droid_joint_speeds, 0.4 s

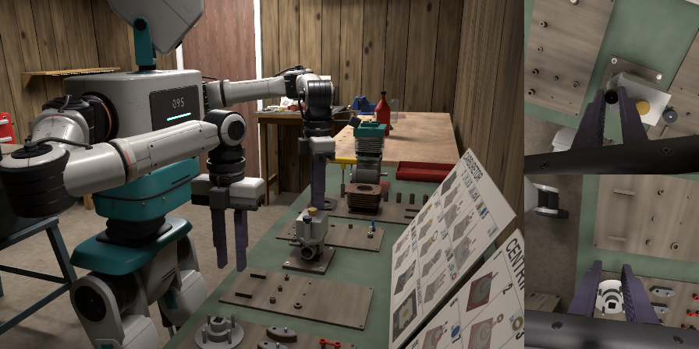R joints 80 54 -78 121 -93 96 -25, 385 -215 96, 0 0 -100, 100 3 0, 29. L joints 97 23 -93 91 -84 89 -83, 473 73 127, 0 0 -100, 49 -87 0, 18. Torso joints 394. Base. Camera 732 -863 480, -38 88 -28, 92 39 -3

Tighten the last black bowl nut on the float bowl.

[0.00, 0.00, 0.00, 0.00, 0.00, 0.00, 0.00, 0.78, 0.00, 0.00, 0.01, 0.00, 0.00, 0.00, -0.26, 0.93, -0.001, 0.000, 0.000, 0.000]
